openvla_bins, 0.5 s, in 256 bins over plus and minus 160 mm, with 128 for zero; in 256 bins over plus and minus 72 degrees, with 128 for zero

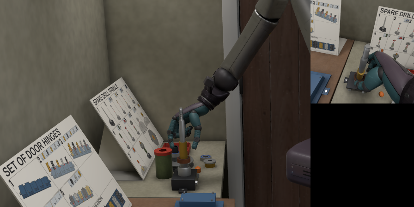R 83 122 1444, -9 97 -24, -94 -1 33, 34, tips 15 13 124, 15 80 125, 6 43 74, -10 40 66, -22 39 60. Base. Camera 559, -7 -98 -21

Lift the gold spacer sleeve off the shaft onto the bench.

129 128 129 128 128 128 31 128 141 128 128 116 128 128 128 128 128 128 128 128 128 128 128 128 128
